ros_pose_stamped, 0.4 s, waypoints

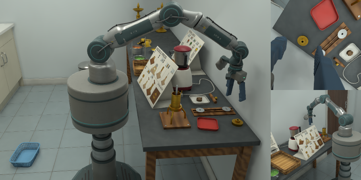R 693 -218 175, 0 6 -100, -35 94 6, 72. Base. Camera -17 -1344 825, 15 88 -45, 98 -17 -1
pose: {position: {x: 0.6928, y: -0.2179, z: 0.1754}, orientation: {x: -0.176, y: 0.984, z: 0.032, w: 0.003}}
gripper: {position: 0.0722}
base: {forward: 0.0000, left: 0.0000, turn_left: 0.000}

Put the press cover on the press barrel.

pose: {position: {x: 0.7361, y: -0.2246, z: 0.0510}, orientation: {x: -0.163, y: 0.985, z: 0.055, w: 0.017}}
base: {forward: 0.0000, left: -0.0002, turn_left: 0.000}
